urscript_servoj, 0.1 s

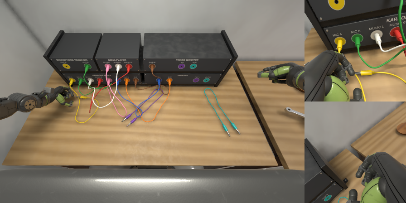R joints 73 99 -84 120 -129 38 -62, 462 -429 263, 54 52 -66, 56 -81 -18, 14, tips 17 26 106, 17 67 108, 6 43 74, -10 40 66, -22 39 59. L joints 73 78 -113 90 85 -8 38, 464 426 51, 9 -40 -91, -97 -26 2, 15, tips 17 -26 106, 18 -69 108, 6 -43 75, -10 -41 65, -22 -40 59. Torso joints 445. Base. Head 0 58. Camera 90 0 639, 53 0 -85, 0 -100 0
servoj([1.2812, 1.7263, -1.4694, 2.0948, -2.2436, 0.6585, -1.0836]) # right
rq_move(218) # right
set_thumb([0.017, 0.026, 0.106]) # right
set_index([0.017, 0.067, 0.108]) # right
set_middle([0.006, 0.043, 0.074]) # right
set_ring([-0.010, 0.040, 0.066]) # right
set_little([-0.022, 0.039, 0.059]) # right
servoj([1.2813, 1.3649, -1.9790, 1.5716, 1.4884, -0.1359, 0.6641]) # left
rq_move(214) # left
set_thumb([0.017, -0.026, 0.106]) # left
set_index([0.018, -0.069, 0.108]) # left
set_middle([0.006, -0.043, 0.075]) # left
set_ring([-0.010, -0.041, 0.065]) # left
set_little([-0.022, -0.040, 0.059]) # left
set_torso([0.445])
set_base([0.000, 0.000, 0.0000])
set_head([0.0018, 1.0171])

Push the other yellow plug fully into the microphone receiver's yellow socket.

rq_move(217) # right
set_thumb([0.017, 0.027, 0.107]) # right
set_middle([0.006, 0.044, 0.074]) # right
set_ring([-0.010, 0.041, 0.066]) # right
set_little([-0.021, 0.039, 0.060]) # right
servoj([1.1956, 1.3880, -1.8572, 1.6237, 1.0242, -0.2169, 1.1888]) # left
rq_move(216) # left
set_thumb([0.017, -0.027, 0.106]) # left
set_index([0.018, -0.068, 0.108]) # left
set_middle([0.006, -0.044, 0.075]) # left
set_little([-0.021, -0.039, 0.060]) # left
set_base([0.000, 0.000, -0.0003])
